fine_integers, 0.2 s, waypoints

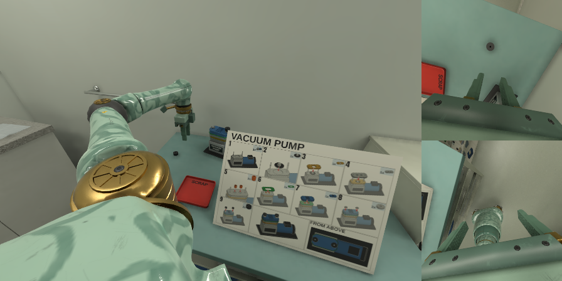R 448 -157 1024, 0 0 -100, 0 -100 0, 110. L 259 711 964, 0 1 -100, 58 82 1, 36. Base. Head 67 33. Camera 118 82 1351, 33 77 -55, 92 -39 0
44788,-15730,102441,31411,5,-18,11000,25922,71077,96446,-9500,-29935,-161,3572,0,0,0,11692,5798

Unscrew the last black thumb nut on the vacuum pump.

44783,-15733,102394,31413,4,-16,11000,28546,70157,99072,-15961,-26958,-168,3572,-5,3,2,11689,5798
